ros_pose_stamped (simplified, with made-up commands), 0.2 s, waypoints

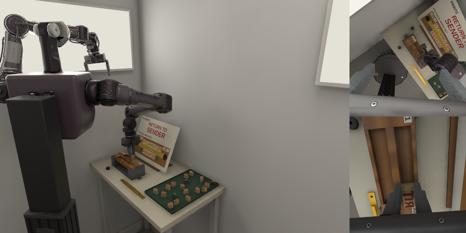R 410 -220 112, 0 0 -100, 70 -71 0, 19. L 451 -43 613, 13 -9 -99, 9 -99 10, 110. Base. Camera -885 -577 738, 96 6 -28, 6 -100 -1
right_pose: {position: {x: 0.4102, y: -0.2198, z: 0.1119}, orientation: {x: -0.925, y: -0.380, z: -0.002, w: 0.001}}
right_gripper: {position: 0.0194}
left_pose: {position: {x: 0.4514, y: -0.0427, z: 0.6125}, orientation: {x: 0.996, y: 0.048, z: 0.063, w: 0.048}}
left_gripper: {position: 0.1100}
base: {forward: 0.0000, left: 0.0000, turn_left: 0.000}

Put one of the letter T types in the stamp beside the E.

right_pose: {position: {x: 0.4090, y: -0.2204, z: 0.0980}, orientation: {x: -0.925, y: -0.379, z: -0.003, w: 0.002}}
right_gripper: {position: 0.0107}
left_pose: {position: {x: 0.4511, y: -0.0430, z: 0.6127}, orientation: {x: 0.996, y: 0.048, z: 0.063, w: 0.047}}
